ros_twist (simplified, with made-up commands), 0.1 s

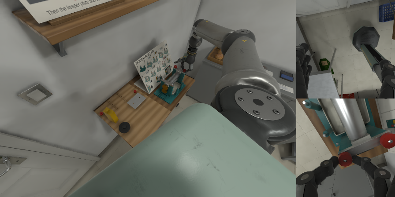R 481 -677 178, 1 -1 -100, 99 -10 1, 21, tips 0 -21 145, 23 102 130, 0 18 147, -23 101 129. L 294 468 578, 0 -2 -100, 0 -100 2, 126, tips 0 76 145, 23 -74 147, 0 -74 147, -23 -74 147. Base. Head -36 56. Camera 111 -43 766, 45 -32 -83, -59 -81 0

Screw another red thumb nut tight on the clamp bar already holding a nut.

right_twist: {linear: {x: -0.002, y: -0.001, z: 0.006}, angular: {x: 0.05, y: -0.01, z: -2.02}}
right_gripper: {position: 0.006}
right_thumb: {thumb_x: 0.000, thumb_y: 0.000, thumb_z: 0.000}
right_index: {index_x: 0.000, index_y: 0.000, index_z: 0.000}
right_middle: {middle_x: 0.000, middle_y: 0.000, middle_z: 0.000}
right_ring: {ring_x: 0.000, ring_y: 0.000, ring_z: 0.000}
left_twist: {linear: {x: 0.000, y: 0.000, z: 0.000}, angular: {x: 0.00, y: 0.00, z: 0.00}}
left_gripper: {position: 0.126}
left_thumb: {thumb_x: 0.000, thumb_y: 0.000, thumb_z: 0.000}
left_index: {index_x: 0.000, index_y: 0.000, index_z: 0.000}
left_middle: {middle_x: 0.000, middle_y: 0.000, middle_z: 0.000}
left_ring: {ring_x: 0.000, ring_y: 0.000, ring_z: 0.000}
cmd_vel: {linear: {x: 0.000, y: 0.000}, angular: {z: 0.00}}
head: {pan: 0.00, tilt: 0.00}
